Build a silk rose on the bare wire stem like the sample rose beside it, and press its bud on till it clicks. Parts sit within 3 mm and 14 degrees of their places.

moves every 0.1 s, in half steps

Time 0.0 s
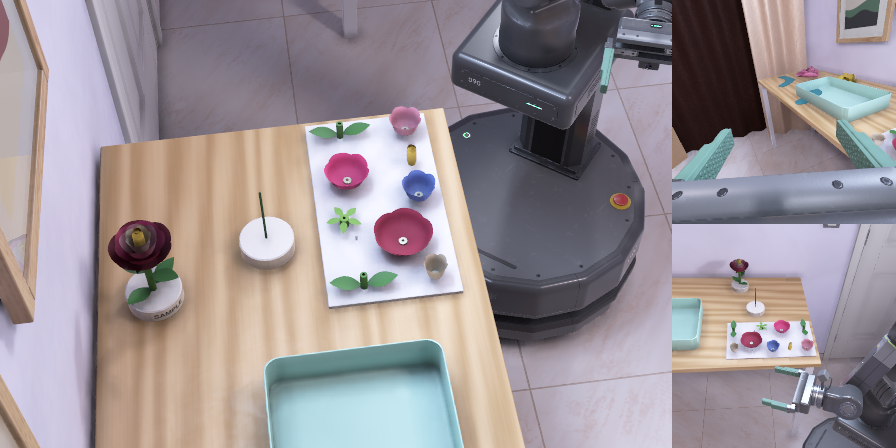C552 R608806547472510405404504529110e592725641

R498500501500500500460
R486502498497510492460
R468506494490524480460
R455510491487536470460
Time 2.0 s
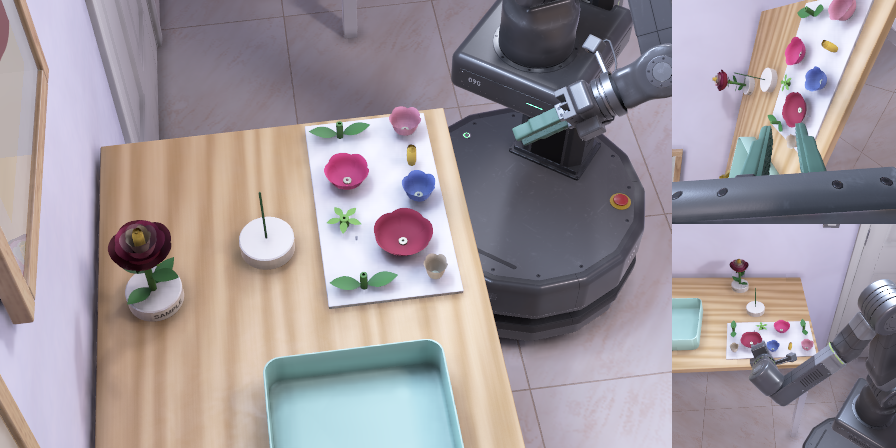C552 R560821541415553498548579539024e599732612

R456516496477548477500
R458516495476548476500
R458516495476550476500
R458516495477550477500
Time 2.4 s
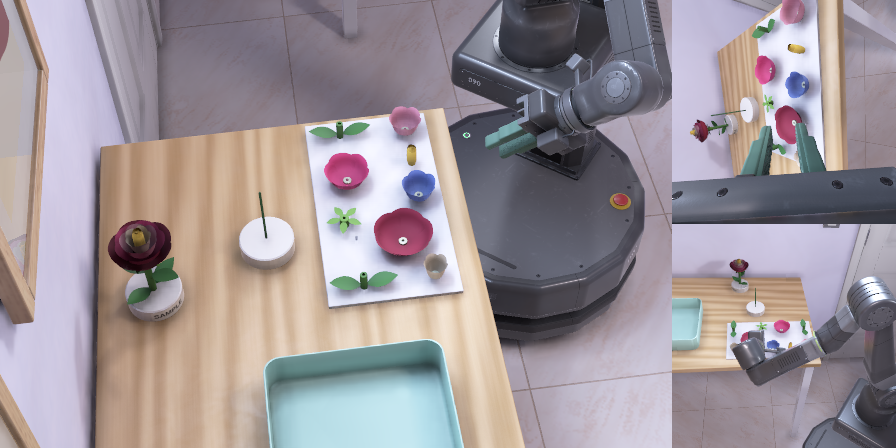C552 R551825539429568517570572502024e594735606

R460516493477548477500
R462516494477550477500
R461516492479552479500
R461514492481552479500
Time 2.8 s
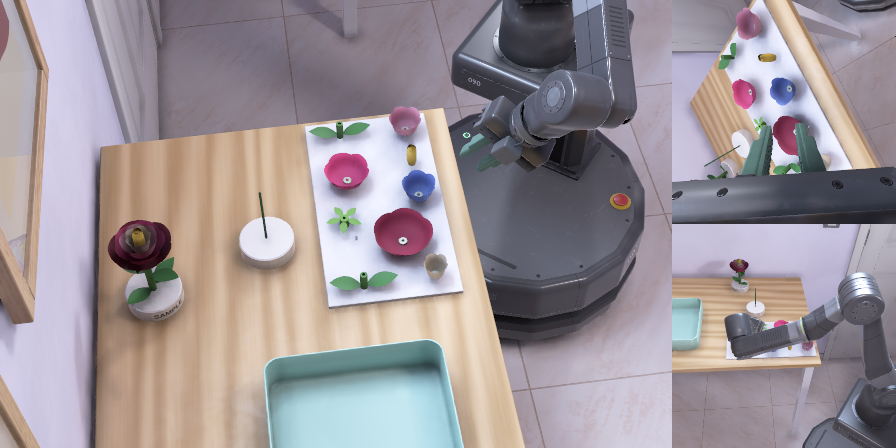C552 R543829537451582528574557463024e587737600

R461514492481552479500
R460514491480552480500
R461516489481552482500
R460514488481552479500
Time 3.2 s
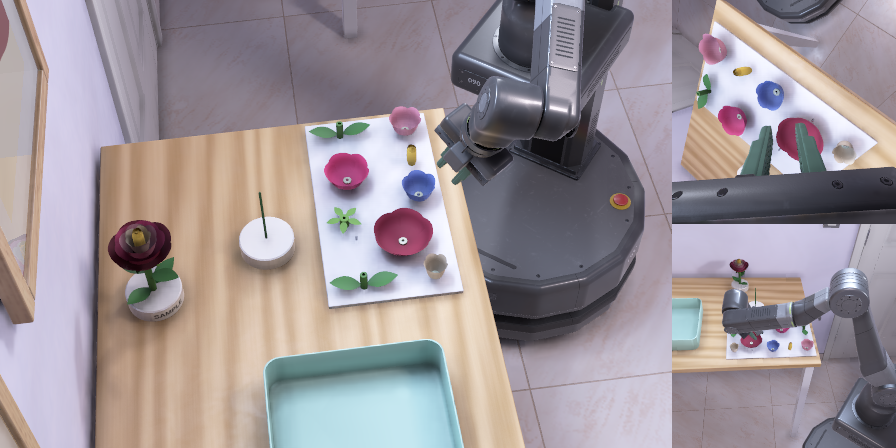C552 R534833534476592530559539429024e578740595

R462514487481552479500
R462514487480552480500
R462512487480552480500
R461512485481552479500
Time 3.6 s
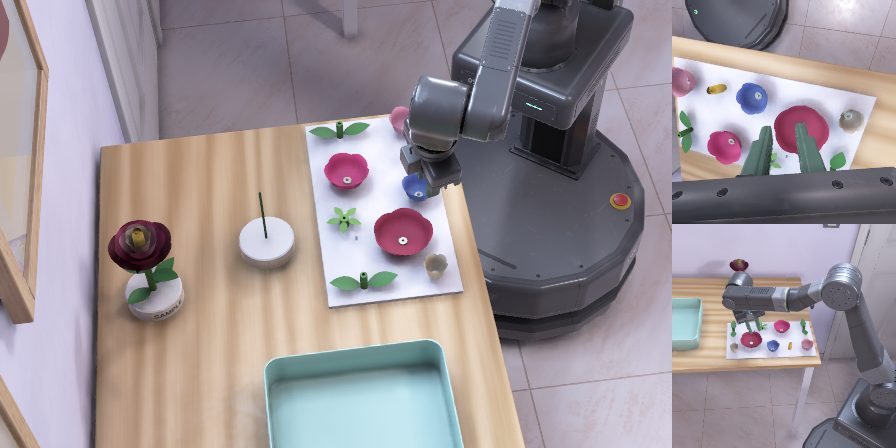C552 R526836530502598521531519407024e568743593

R459512483483550478500
R459512483483550475500
R458512482482550471500
R457512480482548471500
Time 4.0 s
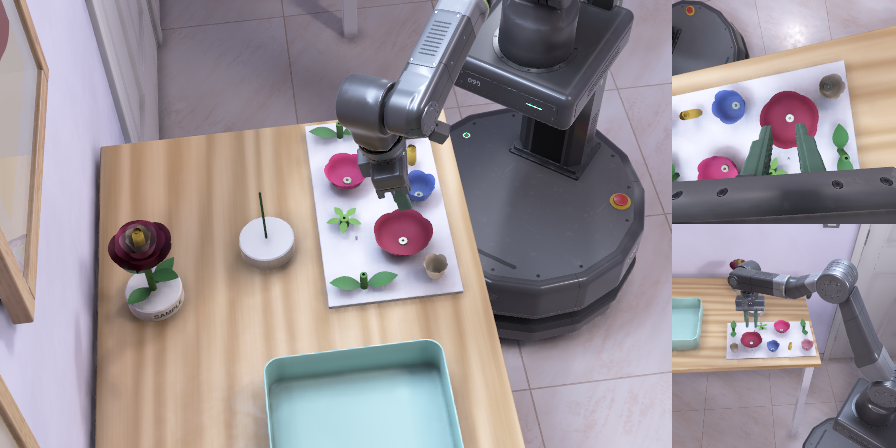C552 R517839526527596503495505400024e556747592

R457510480482548471500
R459510479482548471500
R456508479482550471500
R453508478484550469500
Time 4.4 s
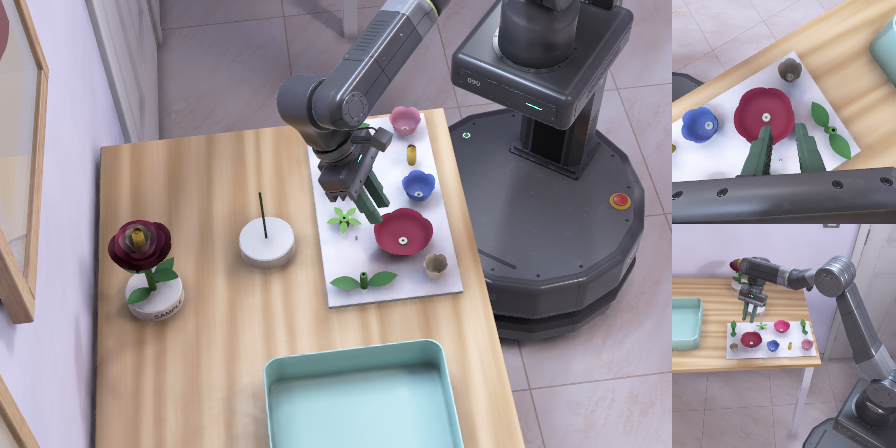C552 R507841521544587478459498409024e544752593

R453508478484548469500
R456514479485544474500
R464522483486540478500
R476532488491528485500
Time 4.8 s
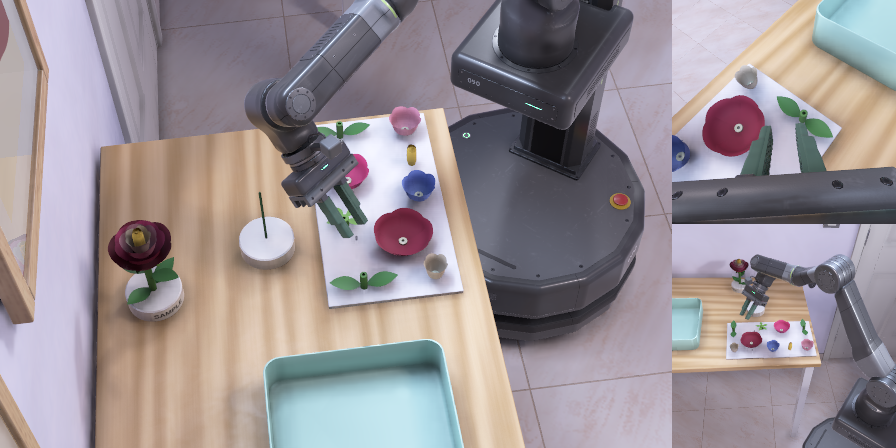C552 R498846516549575455432500426024e534756595

R489538496
R500530500
R501512502
R501500502
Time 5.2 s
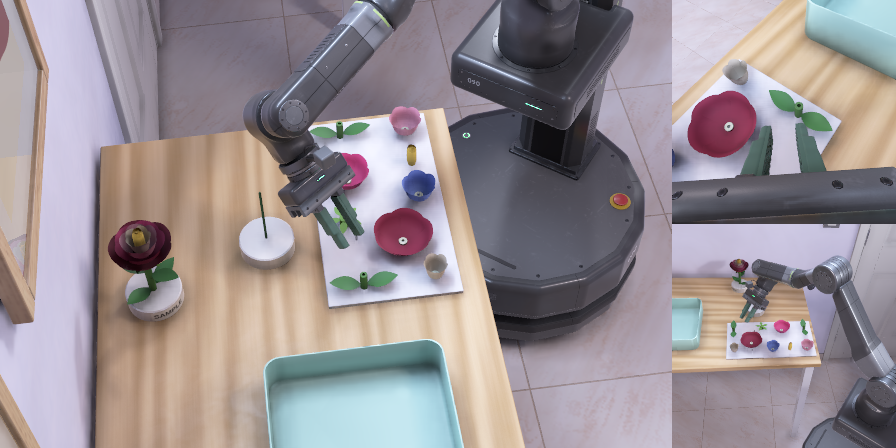C552 R497851516549574453431500428024e532759594

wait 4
R502496503
hold
hold
hold
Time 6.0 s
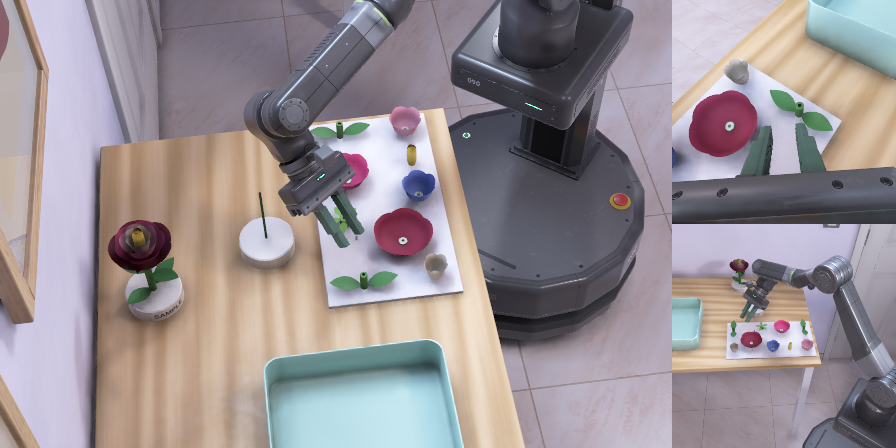C552 R497850516549574453431500428024e532759594

R511502481
R518506461499500498500
R524510446
R524512446
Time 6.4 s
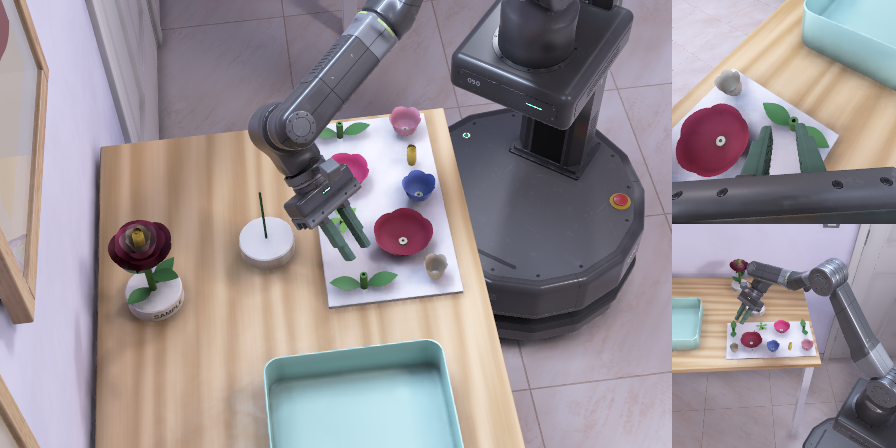C552 R500852509549573453431500428024e532762590

R516518462
R508530484
R502532496
R503530500
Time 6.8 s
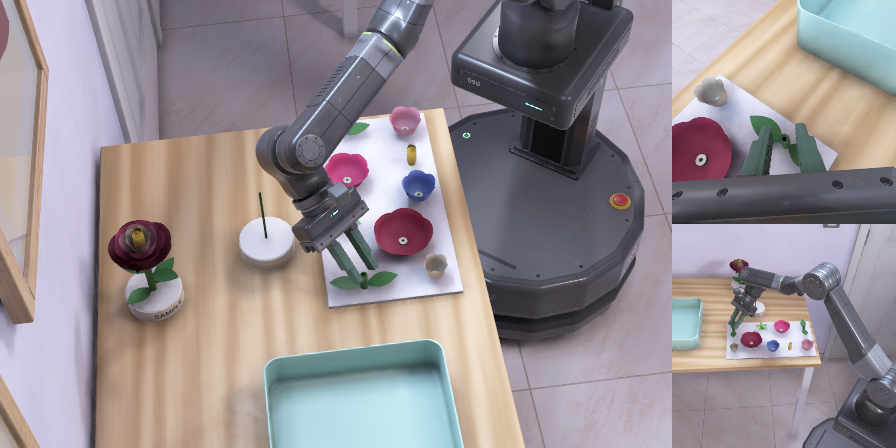C552 R502858503549573453431500428024e532766586

R501516502
R501504502
hold
R501498502500500500484
hold
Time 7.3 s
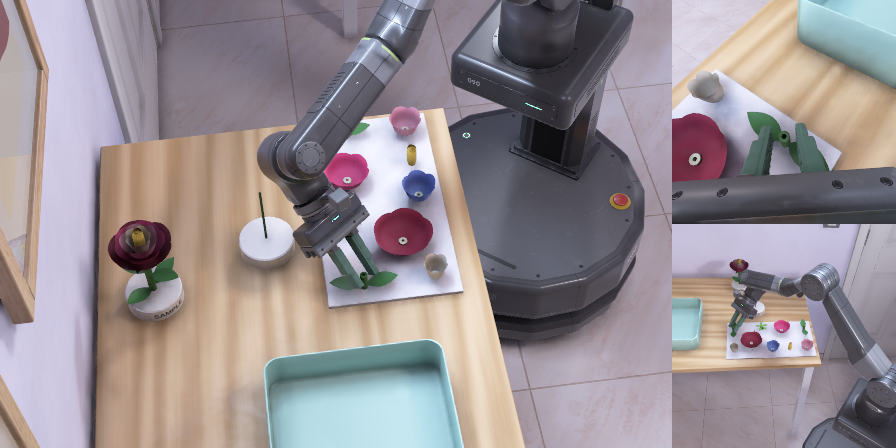C552 R502860503549573453431500428024e532767585

hold
hold
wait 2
R501498502498500501497
R501498502498500501497
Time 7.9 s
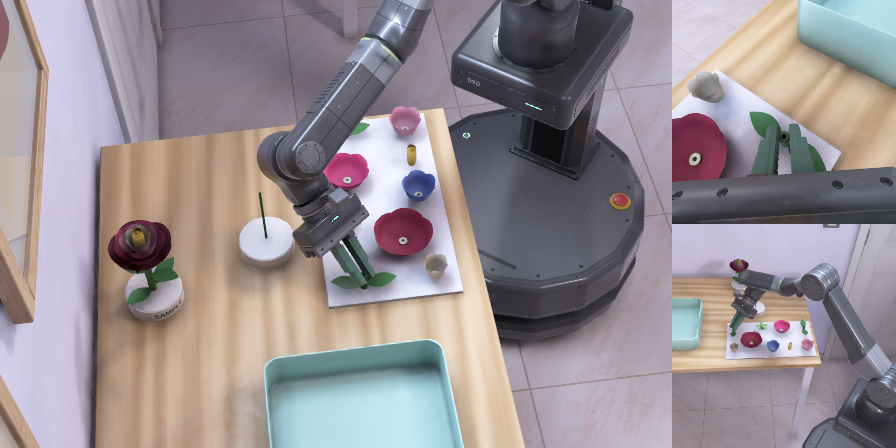C552 R502860503549573453431500428011e532767585

R501498502500500500497
hold
hold
R503480500
R501462502
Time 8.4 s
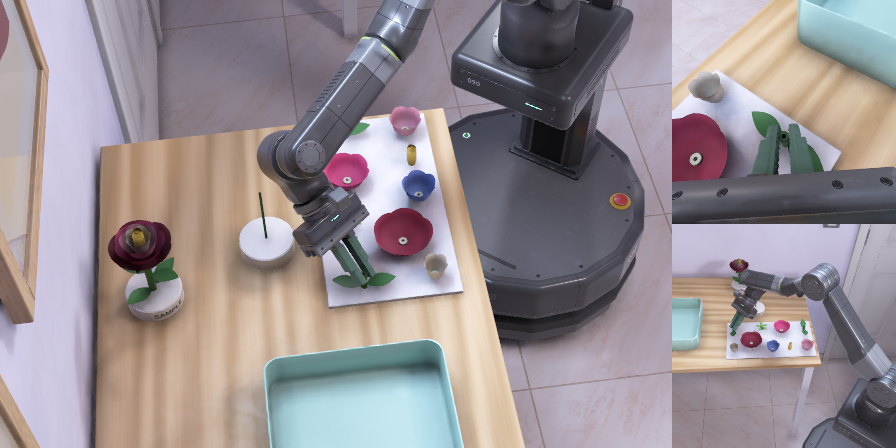C552 R502859503549573453431500428010e532766586

R496450505500504500500
R492450509500510500500
R487454513500520500500
R481460515500530500500
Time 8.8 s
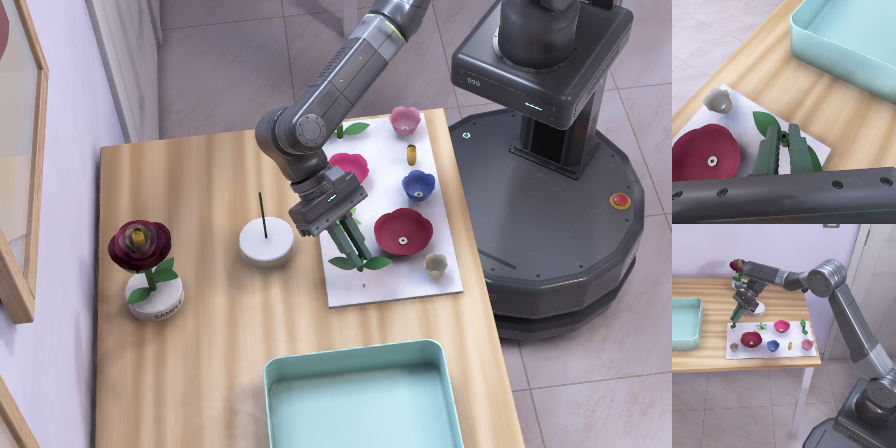C552 R500849505545573449425500434010e535760590

R476464518500536500500
R476466521500538500500
R476468521500538500500
R473468521500538500500
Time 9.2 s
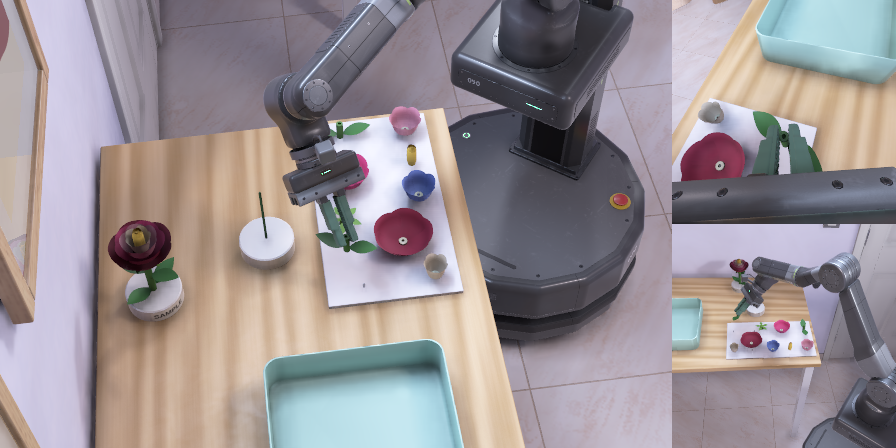C552 R495841509530573439410501457009e539751598

R473466521498538501500
R474466522500536503500
R473466524501536502500
R473468524500538500500
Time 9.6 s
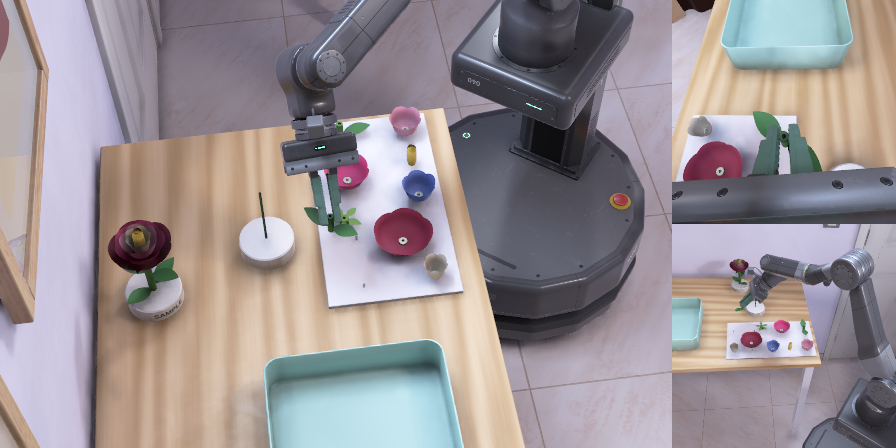C552 R488834513511573433401500484009e544744605

R473468524500538500500
R476466524500536500500
R474466525500536500500
R474468525500538500500
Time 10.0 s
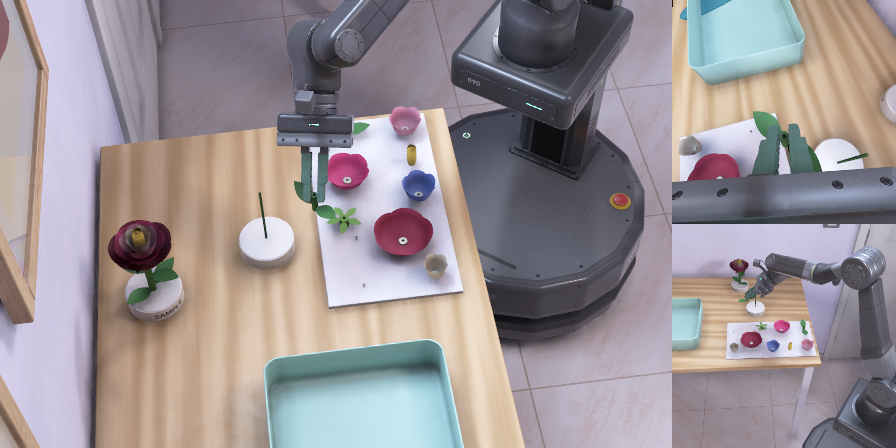C552 R482828519492573432401500512009e550739611

R474468525498538501500
R476468524500538503500
R477474523501536502500
R479482521500534500500
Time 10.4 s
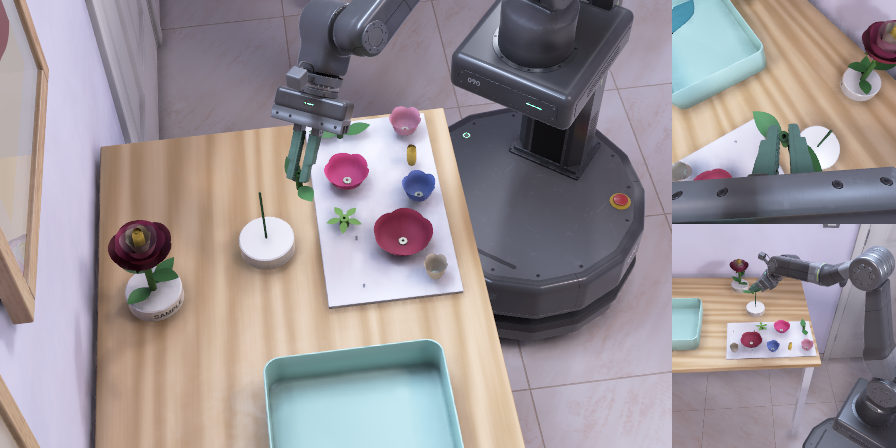C552 R476821524473573437408500539009e556736614

R485504517500524500500
R492520509
R496518505500502500500
hold
